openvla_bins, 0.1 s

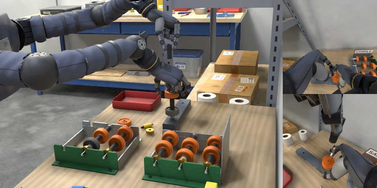R 100 -9 1204, 8 73 68, 99 0 -12, 64, tips 14 7 124, 24 86 126, 7 86 125, -10 40 66, -21 39 60. L 92 -156 1170, 6 99 -14, -100 6 -3, 3, tips 15 -33 124, 16 -58 126, 6 -44 64, -10 -41 57, -22 -41 52. Base. Camera 523, -4 -94 -33

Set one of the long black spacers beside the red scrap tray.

128 128 128 128 128 128 169 128 128 128 128 128 128 128 128 128 128 128 128 128 128 128 125 141 146 128 132 129 0 128 128 128 128 128 128 128 128 128 128 128 128 128 128 128 128 128 128
